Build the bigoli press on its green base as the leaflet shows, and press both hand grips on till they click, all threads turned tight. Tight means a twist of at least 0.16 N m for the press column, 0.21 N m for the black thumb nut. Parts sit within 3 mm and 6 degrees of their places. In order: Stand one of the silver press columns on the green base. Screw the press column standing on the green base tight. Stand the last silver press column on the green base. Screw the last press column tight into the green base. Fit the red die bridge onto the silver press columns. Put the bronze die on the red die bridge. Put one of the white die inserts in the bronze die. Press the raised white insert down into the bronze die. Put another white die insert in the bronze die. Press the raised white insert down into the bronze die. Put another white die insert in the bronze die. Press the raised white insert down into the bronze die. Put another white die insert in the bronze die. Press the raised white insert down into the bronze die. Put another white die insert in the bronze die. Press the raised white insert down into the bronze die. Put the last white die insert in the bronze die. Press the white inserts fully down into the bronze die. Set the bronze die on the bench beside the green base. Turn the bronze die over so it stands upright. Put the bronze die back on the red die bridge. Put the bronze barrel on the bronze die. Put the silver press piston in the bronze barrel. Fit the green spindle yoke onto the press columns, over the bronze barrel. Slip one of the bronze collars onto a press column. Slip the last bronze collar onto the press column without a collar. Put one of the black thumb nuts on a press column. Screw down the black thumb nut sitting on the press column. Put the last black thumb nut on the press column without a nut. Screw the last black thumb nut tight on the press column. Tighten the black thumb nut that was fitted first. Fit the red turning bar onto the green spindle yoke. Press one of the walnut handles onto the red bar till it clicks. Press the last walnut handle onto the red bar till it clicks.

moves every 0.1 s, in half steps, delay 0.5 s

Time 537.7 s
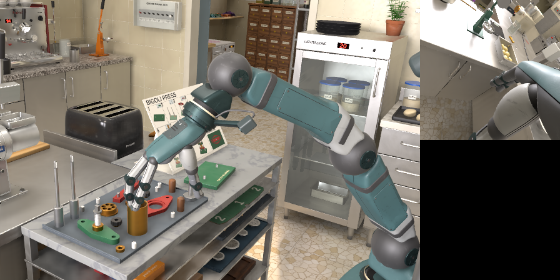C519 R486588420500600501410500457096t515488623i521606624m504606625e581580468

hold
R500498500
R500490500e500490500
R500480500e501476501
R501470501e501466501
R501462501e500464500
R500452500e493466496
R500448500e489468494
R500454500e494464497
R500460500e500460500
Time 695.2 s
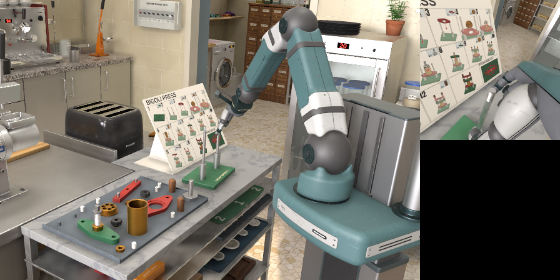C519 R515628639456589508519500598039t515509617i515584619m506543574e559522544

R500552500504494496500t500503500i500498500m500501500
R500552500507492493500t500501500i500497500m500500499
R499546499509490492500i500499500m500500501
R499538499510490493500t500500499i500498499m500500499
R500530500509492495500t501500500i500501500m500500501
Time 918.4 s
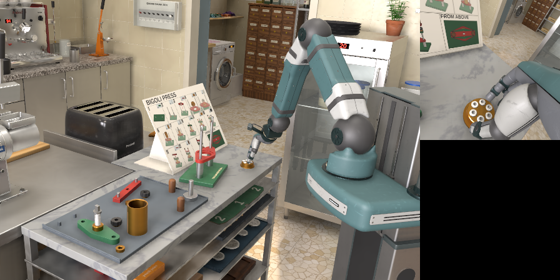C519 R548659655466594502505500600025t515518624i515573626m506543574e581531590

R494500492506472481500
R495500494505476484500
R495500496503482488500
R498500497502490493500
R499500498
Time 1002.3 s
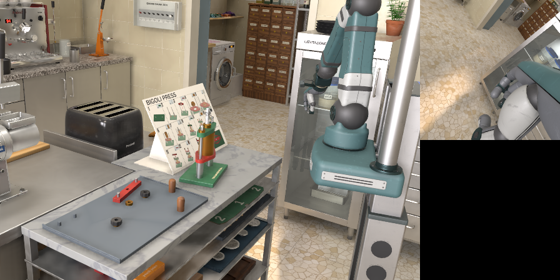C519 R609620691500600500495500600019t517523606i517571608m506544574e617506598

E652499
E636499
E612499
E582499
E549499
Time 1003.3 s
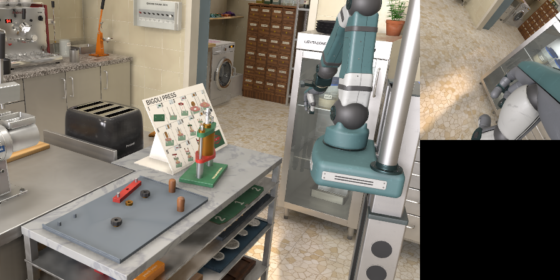C519 R609620691500600500495500600019t517523606i517571608m506544574e618506598

hold
R481496497500494500500
R460492493500486498500
R435488487500478498500
R412486483502472498500
R399484481502468498500
R393484478500466498500
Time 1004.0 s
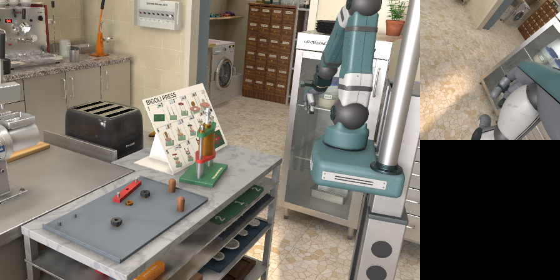C519 R609620691500600500495500600019t517523606i517571608m506544574e618506598

R390482474500466498500
R389482470500466498500
R391482466502466500500
R392482460502466500500
R395482453502466498500
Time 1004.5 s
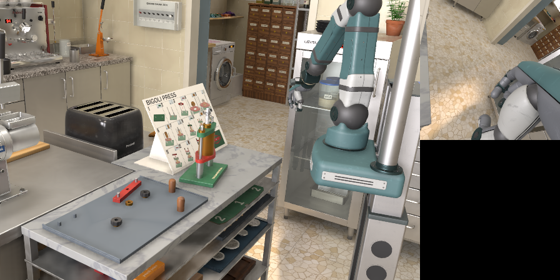C519 R591616688502600501474500596019t517523606i517571608m506544574e617506595

R398482449502466498500
R401482442502468500500
R404482437502468500500
R407484431502468500500
R410484426502468500500
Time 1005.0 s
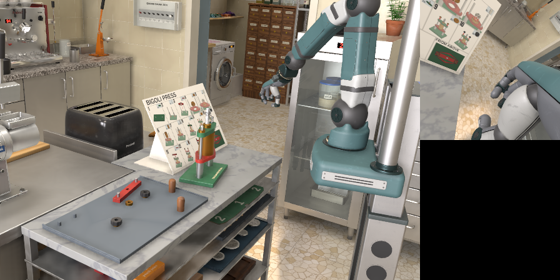C519 R564612680504600503445500583019t517523606i517571608m506544574e616506595

R415484421500468500500
R419484419500468498500
R421484416502468500500
R422484414502470500500
R424486414500470500500
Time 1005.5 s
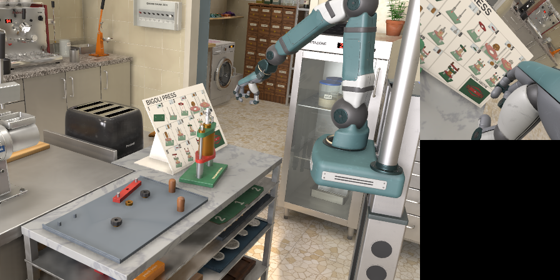C519 R539607666505600507422500562019t517523606i517571608m506544574e614506595

R422486414502472500500
R424488414502472502500
R424488414502472502500
R426488413500474500500
R426488411500476500500
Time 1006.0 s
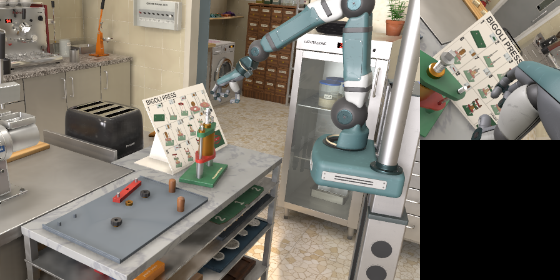C519 R519602645504599510407500537019t517523606i517571608m506544574e611507595

R426488411500476502500
R428488413502476502500
R430490413502478500500
R430492411500480500500
R430490411500480502500
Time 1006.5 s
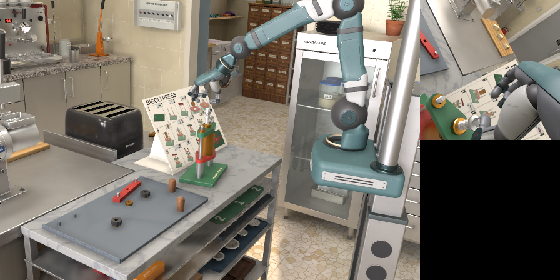C519 R499599624502599513401501511019t517523606i517571608m506544574e603508596

R430490413502480502500
R431490415502482502500
R431490415500482502500
R433490414500484502500
R433492416500484502500
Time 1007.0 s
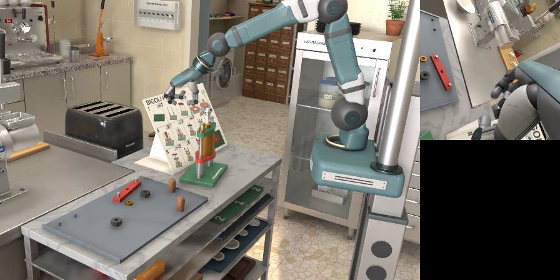C519 R480596602499599514401501490019t517523606i517571608m506544574e590511594

R433502418500484502500
R436520422500486502500
R449548438500490502500
R464576455500492502500
R482592477
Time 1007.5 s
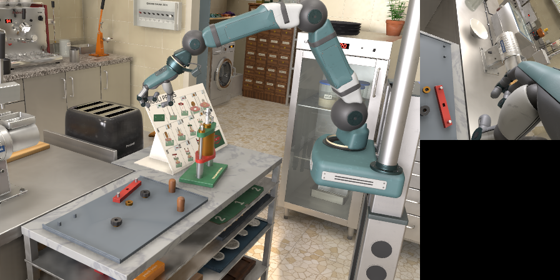C519 R461593579496599515404501473019t517523606i517571608m506544574e575518588

R494598491
R502598498
R502598500
R500598500
R500596500
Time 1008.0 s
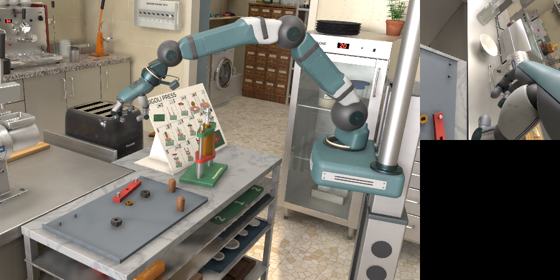C519 R445602562494599516407501462019t517523606i517571608m506544574e559531582

R502596500
R502588500
R500556500
hold
hold
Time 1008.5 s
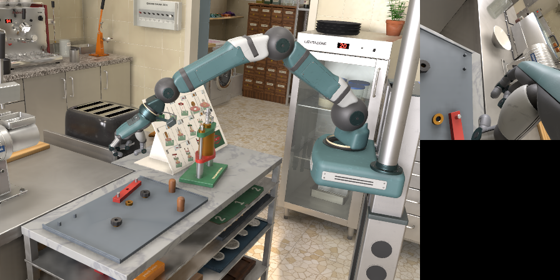C519 R444629560494599516408500462019t517523606i517571608m506544574e552539580

hold
R500500500
hold
R500520500
R500556500
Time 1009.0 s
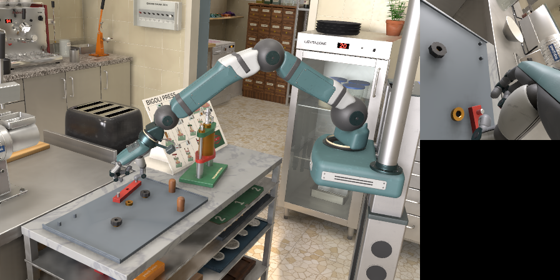C519 R444647560494599516408500462019t517523606i517571608m506544574e546547579

R500570500
R500554500
R500530500
hold
hold
hold
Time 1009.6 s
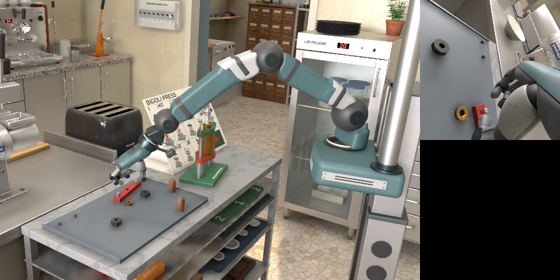C519 R445652560494599516408500462019t517523606i517571608m506544574e545550579

R502516502
R500530502
R498536500
R498530500
R500518500
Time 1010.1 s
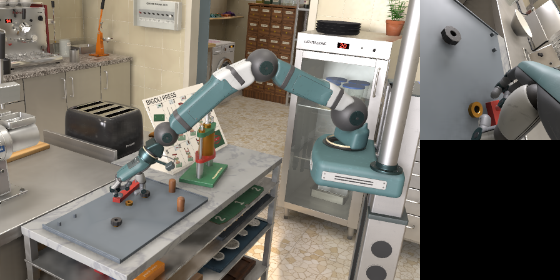C519 R444660560493599516408500462019t517523606i517571608m506544574e542554578

hold
hold
Rt501504500i501496501
hold
Ri501495501
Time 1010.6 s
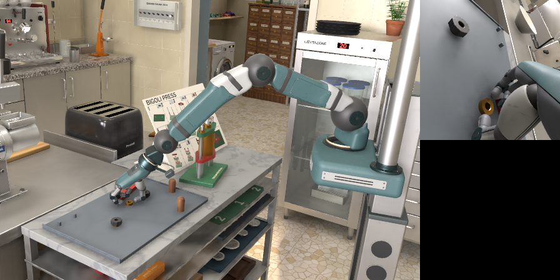C519 R444667560494599516408500462019t517523606i517571608m506544574e540559578

Rt500502500i500495501
Rt500502500i500495500
Rt500502500i500495500
Rt500499500i500499500
Rt500501499i500499500
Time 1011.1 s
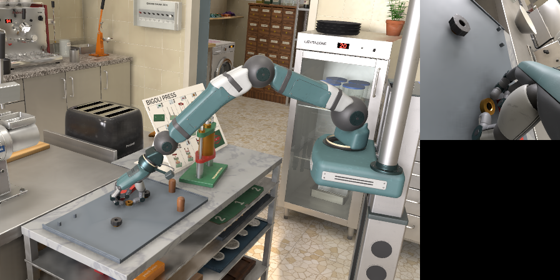C519 R444667560493599516408500462014t517526607i518567607m506544574e540559578

Rt500503498i500497499m500500497
Rt501505498i501496498
Rm500500497
Rt500505499i501494499m500500497
Rm500500497
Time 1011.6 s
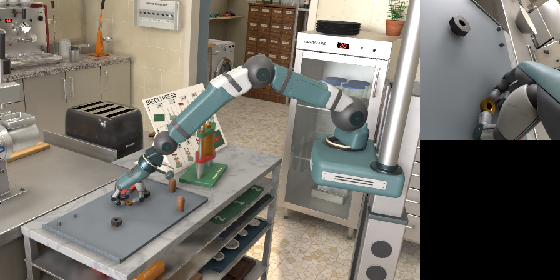C519 R444667560493599516408500462011t517527607i518563607m506544574e540559578

Rm500500497
Rt500504498i501494498m500500497
R502500502
R502486502m500500497
R505464505
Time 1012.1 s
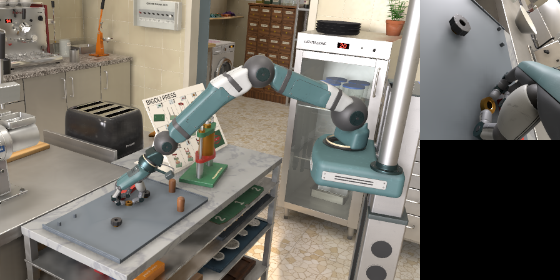C519 R444667560493599516408500462009t518529606i518563607m506544569e540559578

R514440520500502500500
R529430538500506500500m500501498
R542430556500508500500
R550434568500510500500
R553438572500512498500
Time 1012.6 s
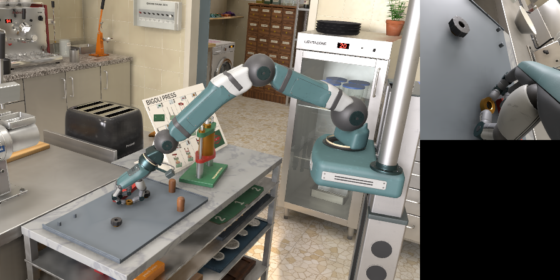C519 R444665560493599516408500462009t518530607i518563608m506544565e540558578

R553438574500512498500
R553438574502512498500
R553438574502512498500
R554438576500514498500
R554438576500514500500
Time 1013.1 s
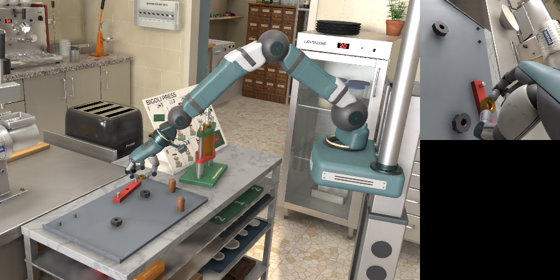C519 R454648573494598516405499468009t518530607i518563608m506545563e550541584

R554438576500514500500
R553440574500514498500
R553440574500516498500
R554438576500516498500
R554438576502516498500
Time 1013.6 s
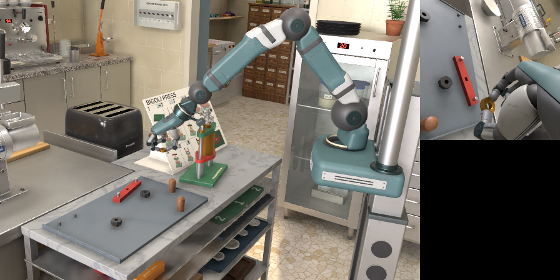C519 R469631592496599517402499480009t518530607i518563608m506545563e565524592

R554438578502516498500
R554438578500518500500
R554438578500518500500
R554438576500518498500
R554440576500520498500
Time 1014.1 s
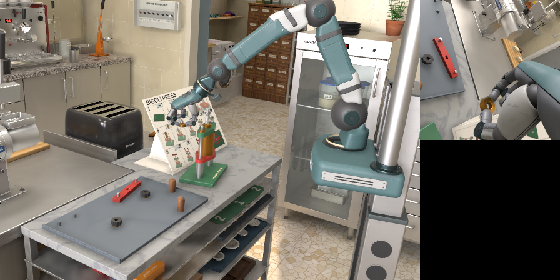C519 R484614612499599517400500494009t518530607i518563608m506545563e584514596

R552456576500520500500
R549478571502518500500
R538520556502514498500
R525558538500510498500
R512578522
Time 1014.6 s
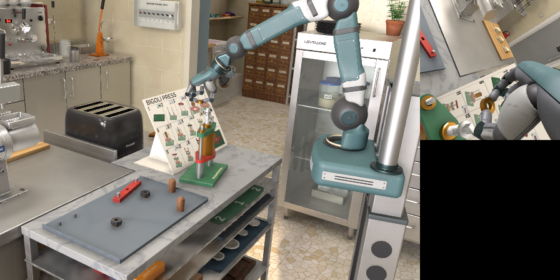C519 R498598631502599517401500511009t518530607i518563608m506545563e601508597

R506584511
R503568504
R502544502
R500520500
hold
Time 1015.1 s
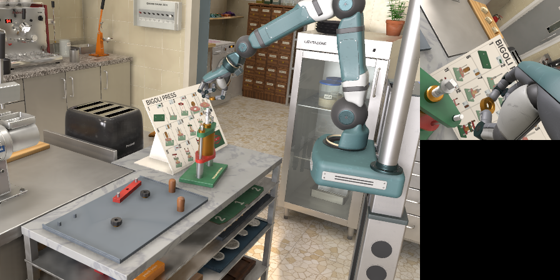C519 R508602644504599516403500524009t518530607i518563608m506545563e605507597

hold
hold
R502506502
R502512502
R502516502
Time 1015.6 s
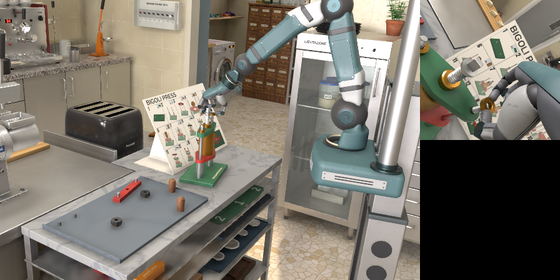C519 R508615645504599517403500524009t518530607i518563608m506545563e598509601

R500516500
hold
R500502500
hold
hold
R500508500
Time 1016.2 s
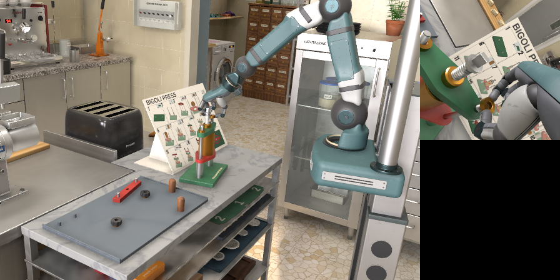C519 R509617645505598517403500524009t518530607i518563608m506545563e597509602

R500516500
R500518500
R500516500
R500510500
hold
hold
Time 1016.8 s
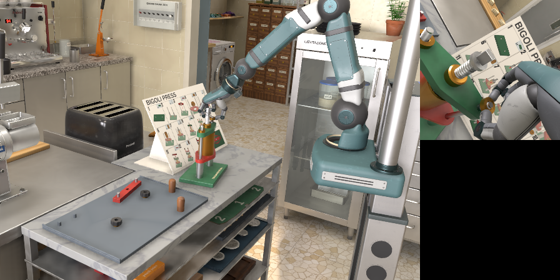C519 R509619645505598517403500524009t518530607i518563608m506545563e596510602

Rt500503499i501495498
Rt500501499i500498499
Rt500499500i500501500
Rt500496500i500503500
Rt499494500i499505500
Rt499492501i499508500m500499505
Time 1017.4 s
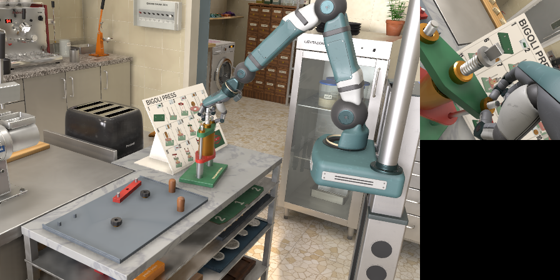C519 R509622645504599517403500524009t518530607i518563608m506545563e594511603

Rt499496500i498508500m500499506
Rt500499500i499505500m500500506
Rt500501499i500500499m500500506
Ri500498500m500500505
Rm500499504
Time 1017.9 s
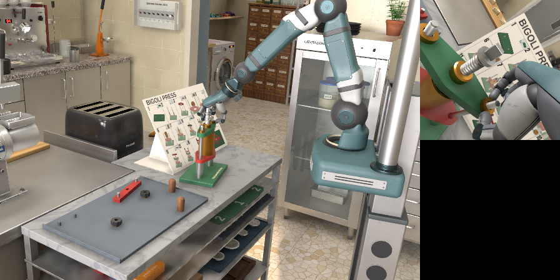C519 R509622645504599517403500524014t517526607i518566608m506545563e594511603

Rm500500503
R500502500500500500500
R500500502m500500502
R500492502m500500502
R500482500
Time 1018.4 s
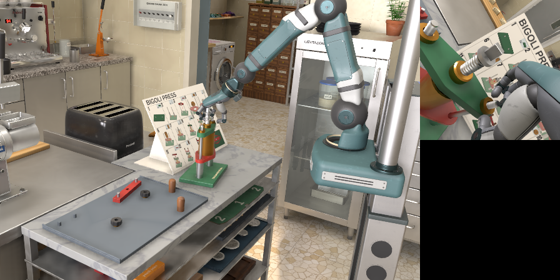C519 R509622645504599517403500524020t517522606i517572608m506544572e594511603

R500476500
R500478500m500500499
R500488500
hold
hold
hold
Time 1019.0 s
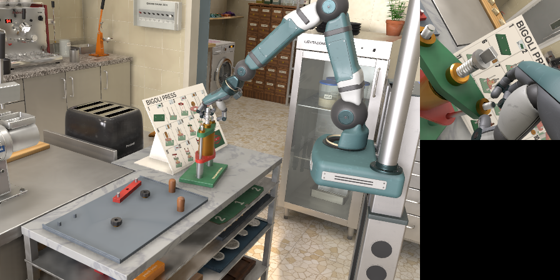C519 R509619645504598517403500524020t517523606i517571608m506543575e595510603

Rt501498504i499503506
Rt501490513i498514514
Rt502477517i498526516
Rt498470512i500529509
Rt498476504
Rt498488500i501508499
Rt499495499
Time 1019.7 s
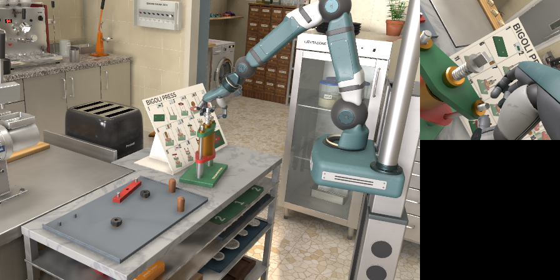C519 R509617645504598517403500524022t517521609i516573612m506543574e597510602

hold
hold
R500482502
R500460502
R500432500
R500414498
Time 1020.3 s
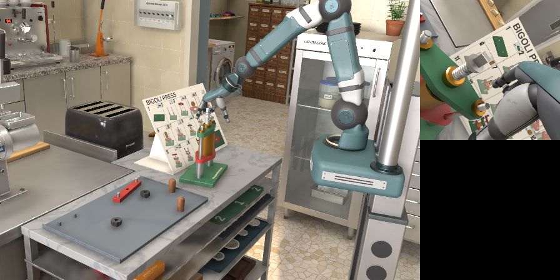C519 R509617645504598517403500524071t516488623i515606624m506543574e597510602

R492410489500498500500
R484420478498496500500t500505502i500494502
R469450461498492500500t500512502i500488502
R458484444496490501500t500512501
R448518432494488501500t500511500i500488500
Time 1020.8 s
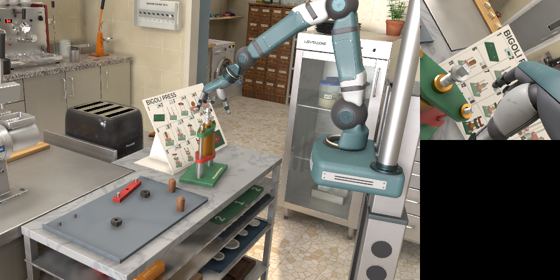C519 R509606645504598517403500524072t515488623i515606624m506543574e601508600

R442540425494488501500t500507500i500490500
R444548422494488501500i500490500
R444550420494488501500t500503498i500489500
R444550422494488501500t500508499i500490499
R444550422494488503500t500510500i500496500
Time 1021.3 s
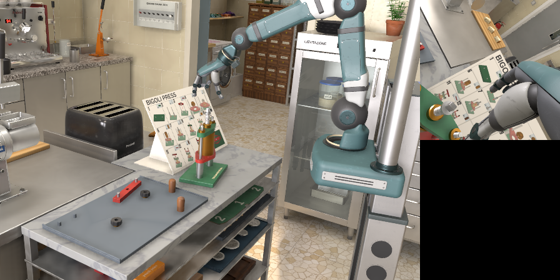C519 R501593635503599515402500517056t515498625i515594626m506543574e606507596

R444550420494490503500t500511500i500495500
R444550420494490501500t499500500i500498500
R444548422494490501500t500503500i500493499m500500499
R444550422494492501500t500503500i500499500m499500500
R444550422494492501500
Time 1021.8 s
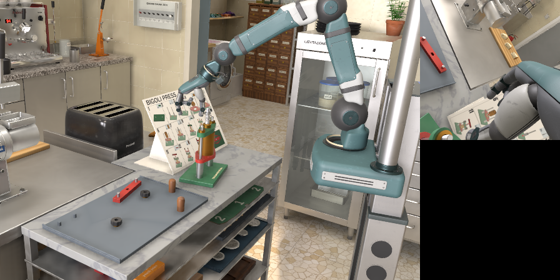C519 R486606615501599510400501506036t516509624i515577625m506543574e592510597

R444550424494494501500t500505500m500500501
R447554426494494501500i500496499m501500500
R451562429494494501500t500502500i499500500
R459574440i500501500
R468584455496498503500
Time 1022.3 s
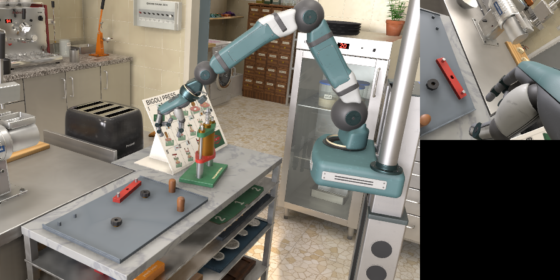C519 R471620595501600505400501497027t515516625i515573625m506543574e575518594

R479588471498498502500m499500500
R489584484
R497564492
R500540498
R500520500
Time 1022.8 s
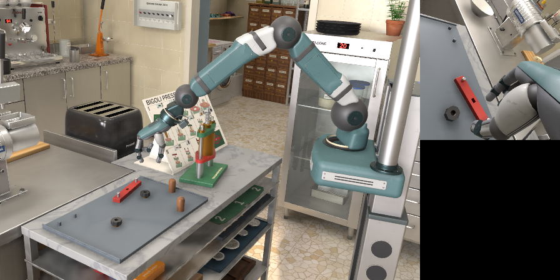C519 R458637577501600501400501492024t515520625i515573625m507543574e558530588

R502506502500500500500
hold
R500498500
R500502500
R500516500
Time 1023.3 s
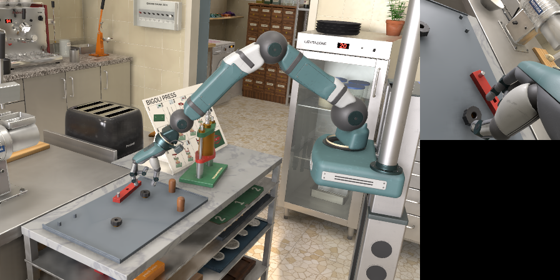C519 R455654574500600500400500491024t515520625i516574625m506543574e549542585

R500530500
R502534500
R502530500
R500516500
R500506502
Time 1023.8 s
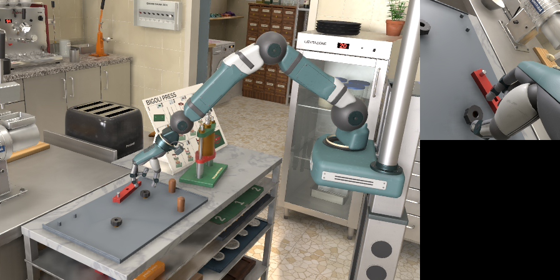C519 R455655574500600500400500491024t515520625i516574625m506543574e548542585

hold
Rt500505500i500495500
hold
Rt500505500
Rt500505500i500495500
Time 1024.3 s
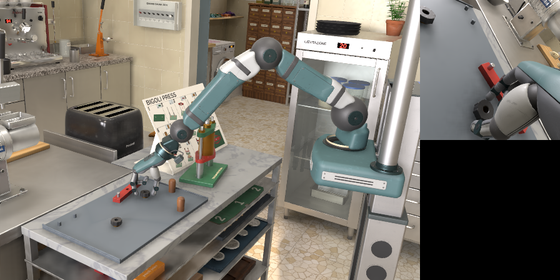C519 R456662573500600500400500491024t515520625i516574625m506543574e546546585

Rt499505500i499495500
Rt499505500i499495500
Rt500503499i500497499
Rt501507498i501492498m500500498
Rt502512496i502488496m501500497
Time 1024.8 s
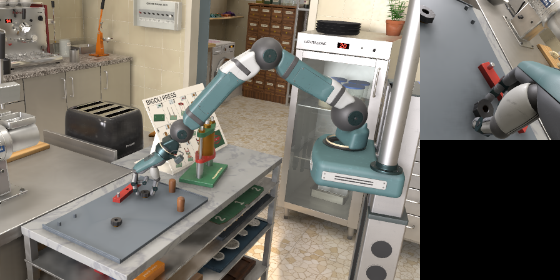C519 R456662574500600500400500491017t516525625i516570625m506543574e546546585

Rt502513496i502488496
Rt501514497i502487497m500500497
Rm500500497
Rt501513497m500500497
Rm500500497
